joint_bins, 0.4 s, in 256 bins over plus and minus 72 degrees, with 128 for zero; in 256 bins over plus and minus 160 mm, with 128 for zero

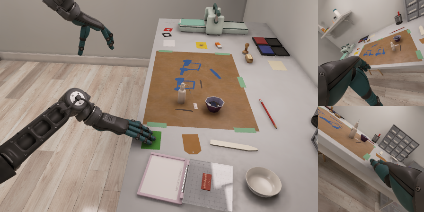R joints -13 26 -23 118 -27 -76 71, 431 -271 717, 16 -10 -98, 80 -57 19, 30, tips 56 104 74, 27 143 95, 5 155 100, -18 145 97. L joints 74 26 -82 119 40 -97 87, 460 -4 947, 0 0 -100, -100 0 0, 96, tips 15 12 123, 21 -106 124, 4 -106 125, -13 -107 122. Torso joints 392. Base. Camera 211 -848 1336, 42 68 -60, 86 -51 2

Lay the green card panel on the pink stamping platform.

122 126 124 133 121 125 131 74 128 128 128 127 127 129 128 128 128 128 128 128 128 128 128 128 128 128 128 255 128 128 128 128 128 128 128 128 128 128 128 128 128 128 128 128
